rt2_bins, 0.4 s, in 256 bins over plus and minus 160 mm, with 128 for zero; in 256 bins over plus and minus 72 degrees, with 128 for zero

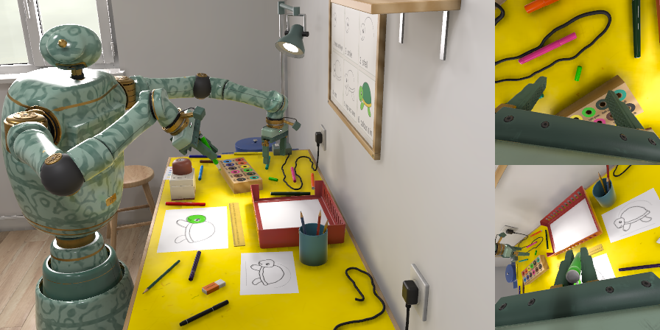R 547 -86 310, 49 48 -73, 22 -88 -43, 12. L 565 491 99, -5 2 -100, -33 -94 0, 101. Base. Camera 1056 -1347 769, -29 89 -35, 95 29 -4

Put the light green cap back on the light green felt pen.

0 128 128 128 128 128 128 254 126 128 84 128 128 128 192 128 128 128
